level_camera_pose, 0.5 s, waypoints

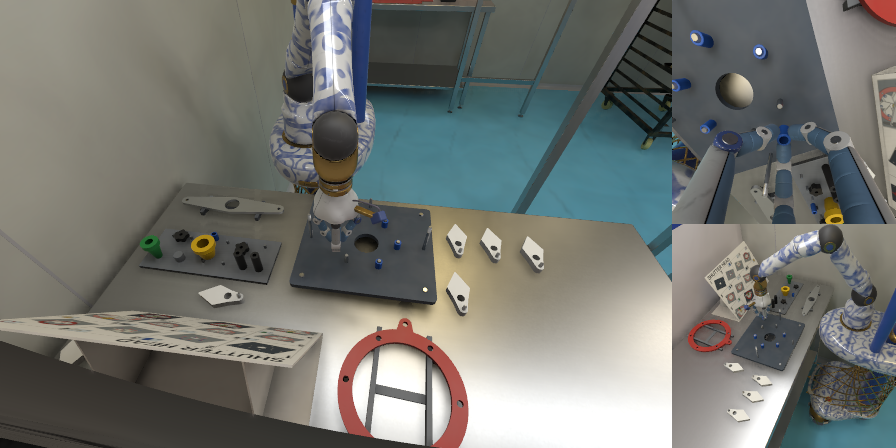R -5 510 429, 0 100 1, -88 0 -48, 11, tips 0 -14 146, 12 7 146, -11 6 146. Base. Camera 620, -1 73 68, 100 1 0
R499627357500600501412500452011t500500500i500500500m500500500 B500500500

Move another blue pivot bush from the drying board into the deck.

R504632356501600500412501452000t500507497i491495495m509495495
